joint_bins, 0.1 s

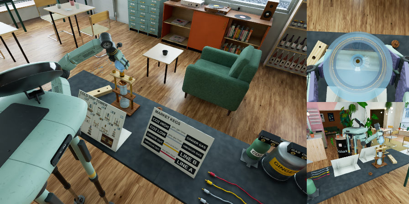R joints -36 118 56 92 80 100 -47, 721 -165 427, 46 -15 -88, -31 -95 0, 89. Torso joints 611. Base. Camera -272 -540 1073, 71 9 -69, 18 -98 5

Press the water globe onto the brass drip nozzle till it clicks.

127 127 129 130 129 127 127 169 128 128 128 128
